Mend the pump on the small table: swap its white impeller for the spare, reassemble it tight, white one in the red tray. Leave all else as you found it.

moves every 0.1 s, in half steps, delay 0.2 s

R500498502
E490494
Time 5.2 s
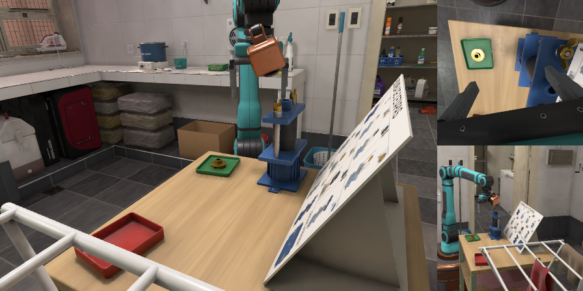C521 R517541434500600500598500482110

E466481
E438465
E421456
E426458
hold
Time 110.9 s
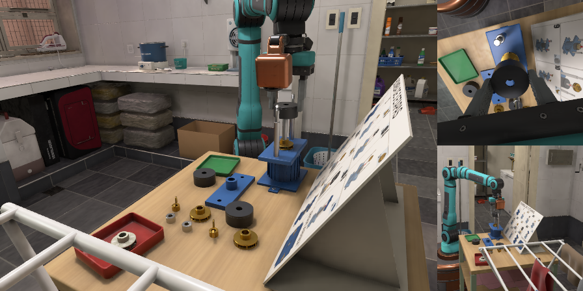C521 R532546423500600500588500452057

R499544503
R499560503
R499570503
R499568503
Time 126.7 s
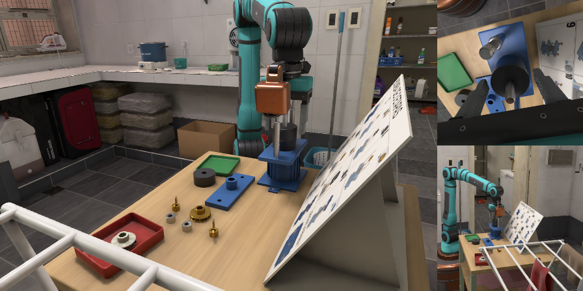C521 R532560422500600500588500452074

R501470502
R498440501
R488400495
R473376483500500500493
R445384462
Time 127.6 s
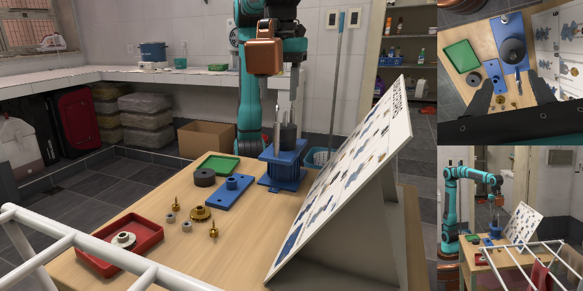C521 R524537417500600500588500452053

R383570416
R390588421
R397602424
R404612429
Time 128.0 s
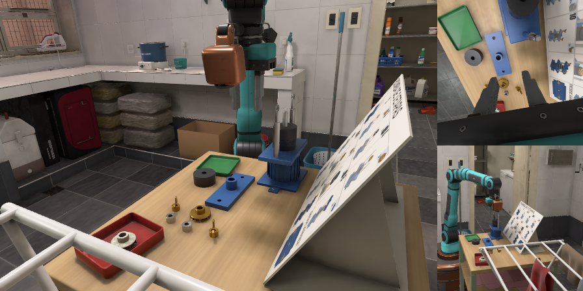C521 R505542402501600500588499452039

R412620436
R427624446
R441622459
R463602475
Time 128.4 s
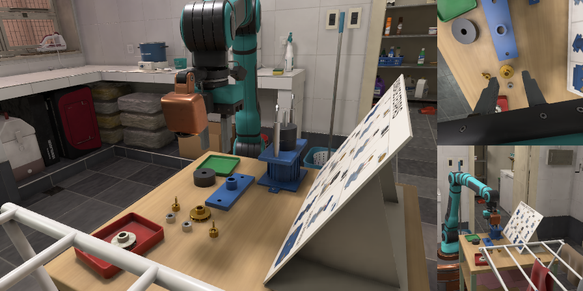C521 R488560389501600500588499452039

R480576488
R494542497
hold
hold
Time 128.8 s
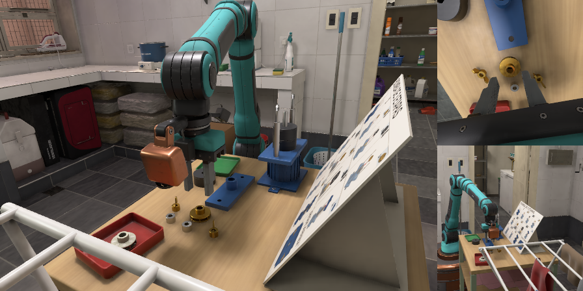C521 R480578383501600500588500452039

hold
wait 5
R503516501
R503534501
R503546501
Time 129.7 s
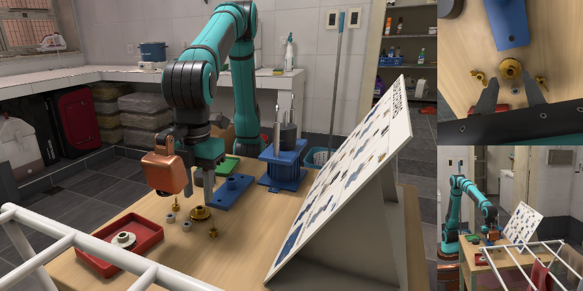C521 R480581383500600500588500452039

R501542502
R501526502
R501512502500500500461
hold
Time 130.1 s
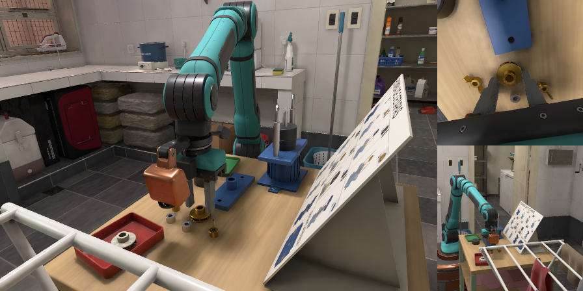C521 R480587383500600500588500452039

hold
hold
R499492503
R499470503
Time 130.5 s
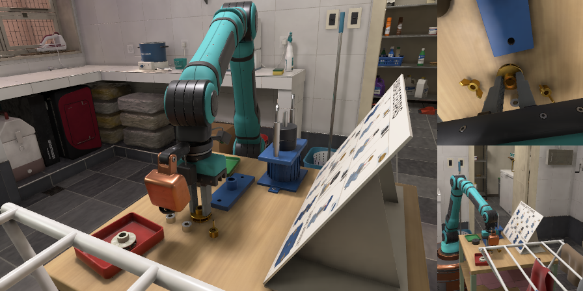C521 R480589383500600500588500452021

R501440502
R507400505
R515372510
R531356524
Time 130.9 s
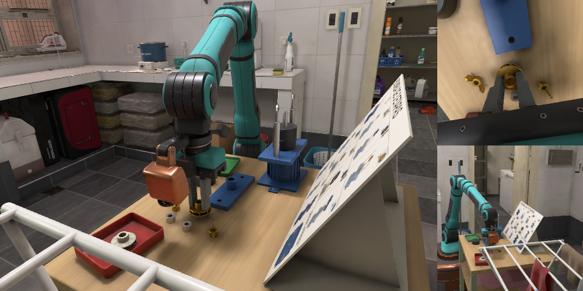C521 R480584383500600500588500452020

R548356538
R567366552
R582376562
R594390572
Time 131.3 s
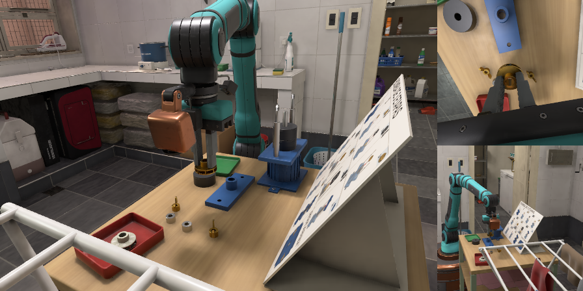C521 R484563386500600500588500452020

R600400578
R607414583
R612424587
R618442590
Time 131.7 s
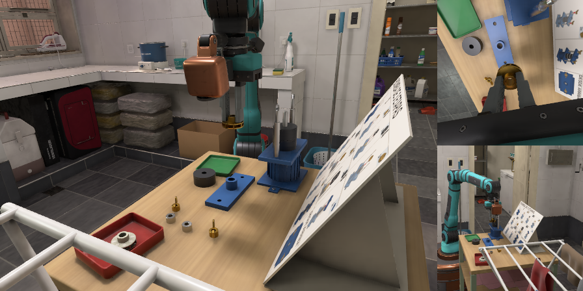C521 R499544397500600500588500452020

R619460592
R611496585
R595526573
R564546549
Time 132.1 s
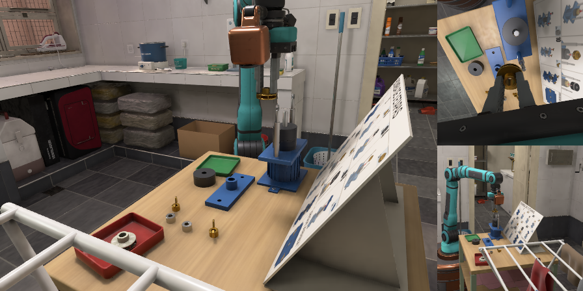C521 R521533414500600500588500452020

R535548526
R512534509
R502518504500500500500
R499502503
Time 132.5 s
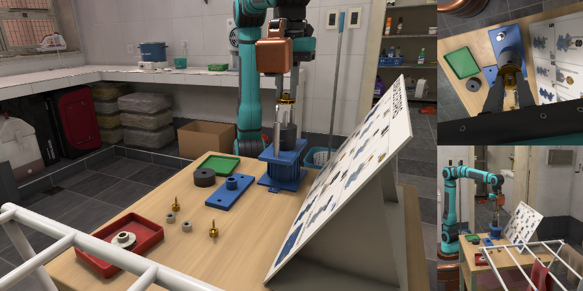C521 R532540422500600500588500452020

hold
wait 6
R497506504
R497512504
R497520504
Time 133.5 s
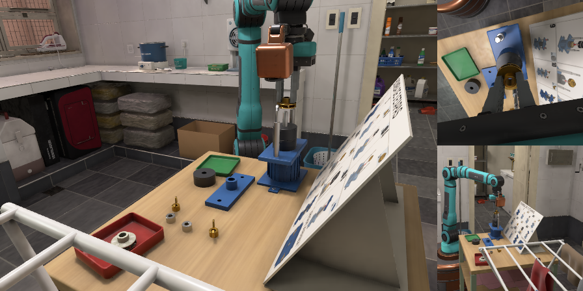C521 R532541422500600500588500452020

R499522503
R499530503
R499538503
R499544503
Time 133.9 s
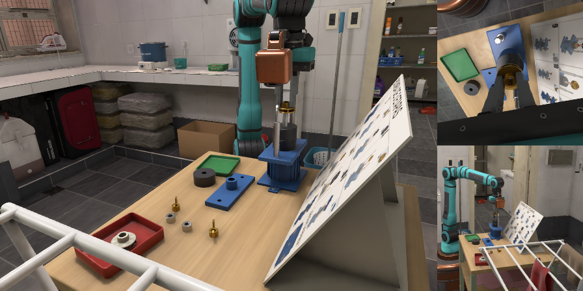C521 R532544422500600500588500452020

R499540503
R499526503
hold
hold
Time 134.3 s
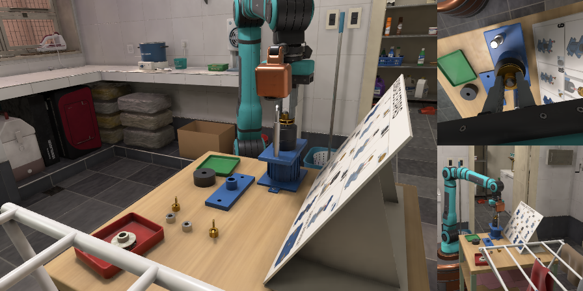C521 R532552422500600500588500452020

hold
R499500503500500500517
hold
hold
hold
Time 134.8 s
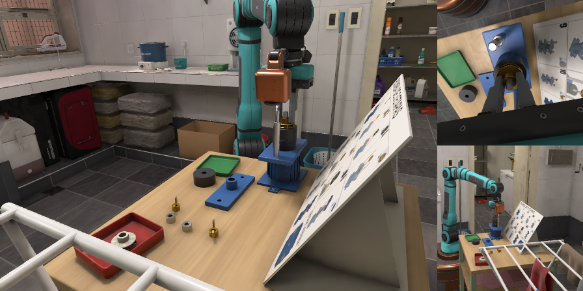C521 R532553422500600500588500452026

R499484503
R499460503
R494432501
R484410500
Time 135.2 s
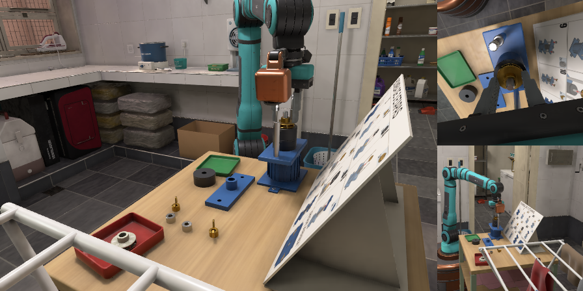C521 R532553423500600500588500452037

R462422501500500500503
R433456502
R407506501500500500521
R388550500
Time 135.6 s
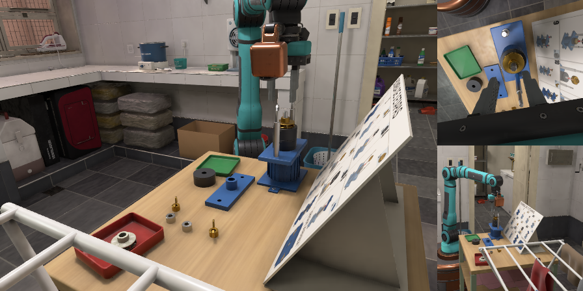C521 R528540422500600500588500452040

R383580498500500500516
R384598500
R386606501
R391612501
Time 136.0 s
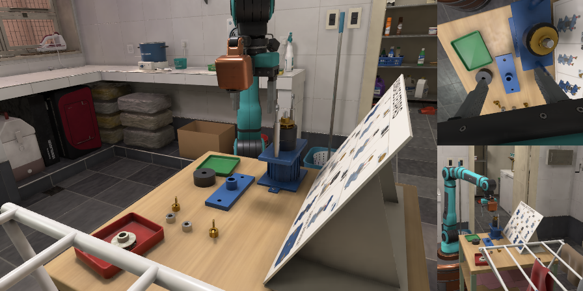C521 R512546422500600500588500452077

R396614502
R404612500
R419596501
R436576501
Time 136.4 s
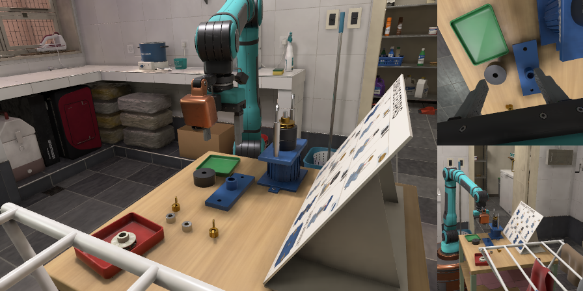C521 R493565422501600500588499452076

R460548502
R480524502
R494508501
hold
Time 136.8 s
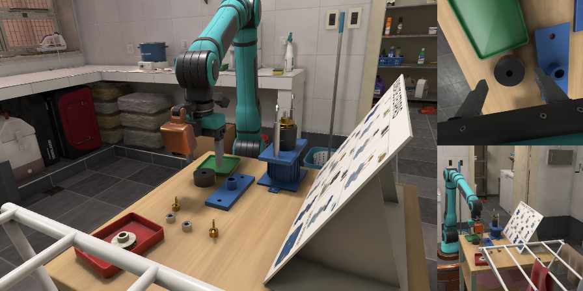C521 R481580422501600500588500452076

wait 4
R503498501
hold
hold
hold
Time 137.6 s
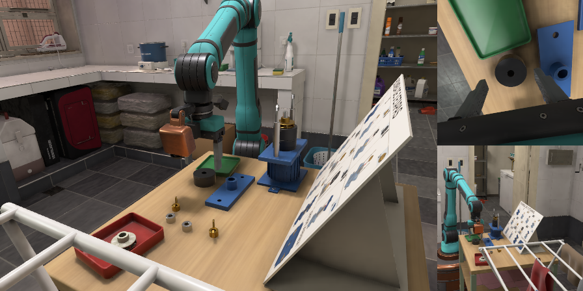C521 R480580422500600500588500452076

R501514502
R501532502
R502544499
R502540499
R501524502
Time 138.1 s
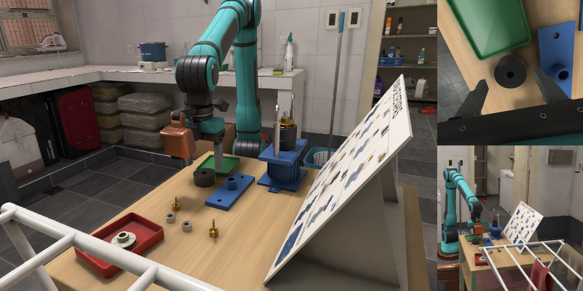C521 R480583422500600500588500452076

R501510502498500501460
R501500502500500500460
R501498502500500500460
R501498502500500500490
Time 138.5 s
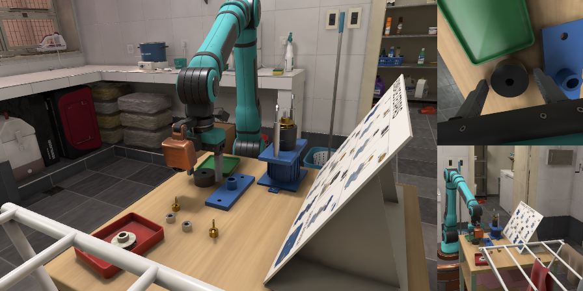C521 R481588421500600500588500452075

R501494502500500500490
R501470502500500500490
R505440502
R519402501
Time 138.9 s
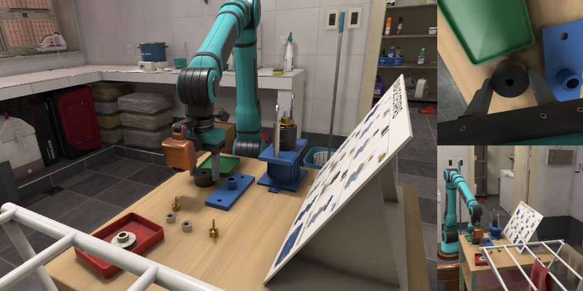C521 R481588421500600500588500452057

R538376502
R561364503
R582366503
R600376504
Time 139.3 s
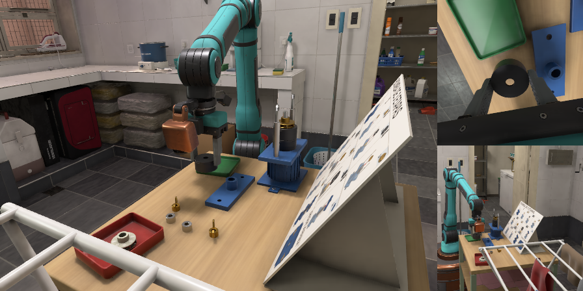C521 R483575421500600500588500452057

R616388503
R627400503
R634412504
R637430505
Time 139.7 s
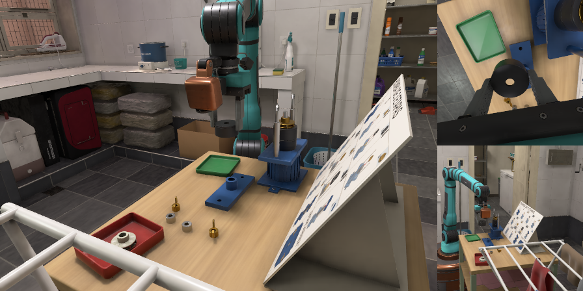C521 R496556422499600500588500452057

R634448504
R609474504
R580498504
R542508502
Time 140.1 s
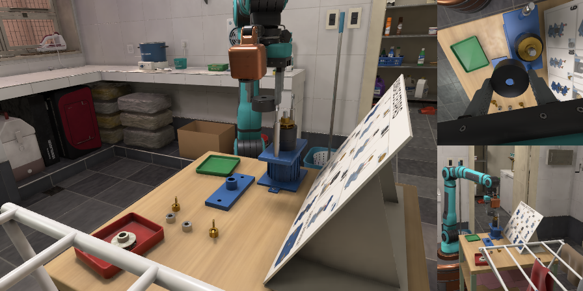C521 R521540422499600500588501452057

hold
hold
hold
hold
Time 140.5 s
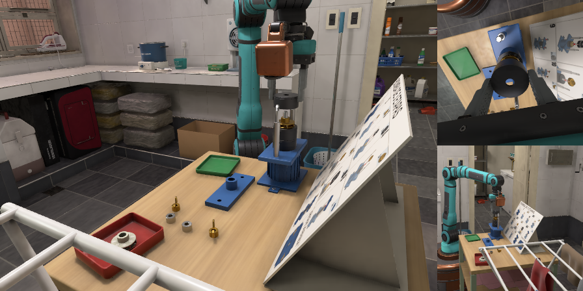C521 R532540422500600500588500452057

hold
R499498503
hold
R497498504
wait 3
R501510502
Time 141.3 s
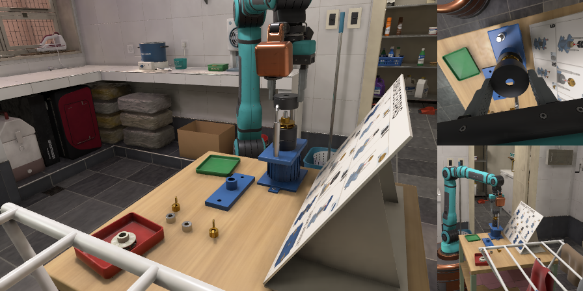C521 R532540422500600500588500452057

R500524500
R498538501
R498542501
R499538503
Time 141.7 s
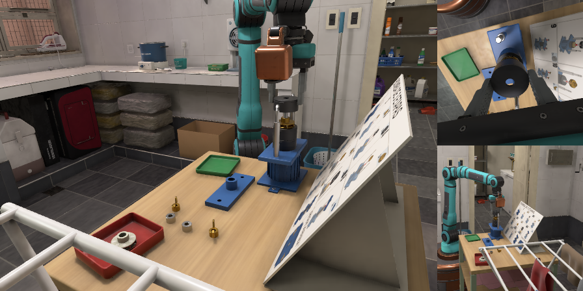C521 R532542422500600500588500452057

R499532503
R499526503
R499524503
R499516503
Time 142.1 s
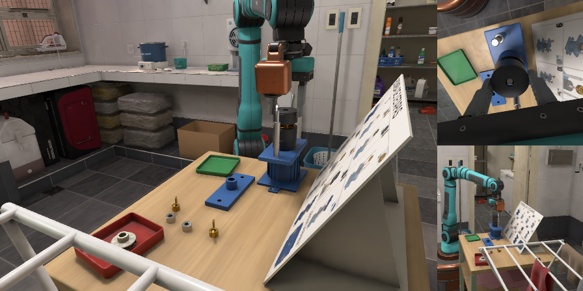C521 R532550422500600500588500452057

hold
hold
R500502500500500500517
hold
hold
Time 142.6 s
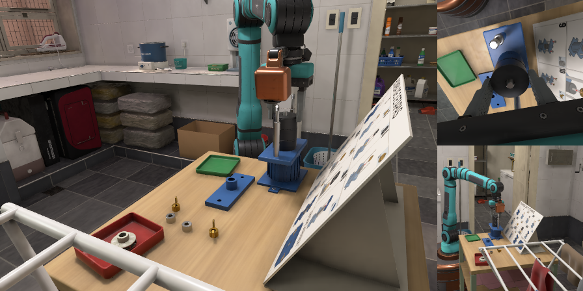C521 R532552422500600500588500452057

hold
R499492503
R499470503
R494444501
